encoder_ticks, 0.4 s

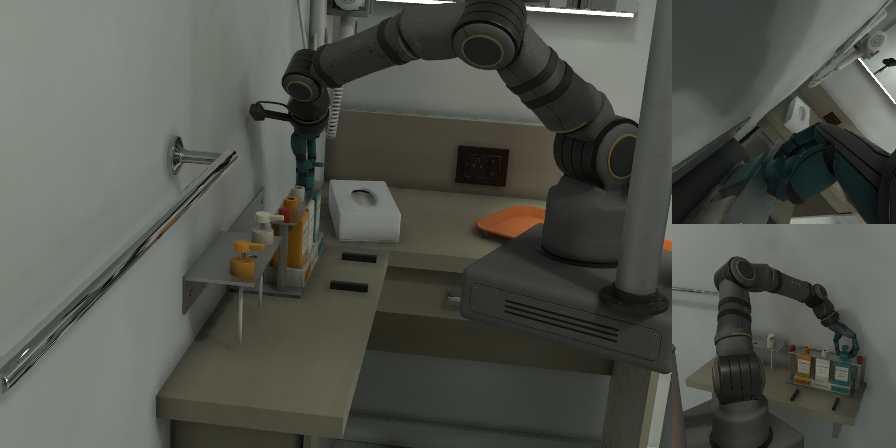R joints -62 45 -58 92 1 51 79, 535 64 141, 1 0 -100, 45 -89 0, 23, tips 8 21 104, 19 54 105, 3 59 105. Torso joints 580. Base. Camera -360 1397 571, 50 -81 -30, -84 -54 5
1347,2564,1389,3098,2059,2631,2949,23,8,21,104,19,54,105,3,59,105,580,0,0,2048

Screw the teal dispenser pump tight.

1348,2565,1390,3094,2059,2639,2950,18,10,21,104,19,54,105,3,58,105,580,0,0,2048
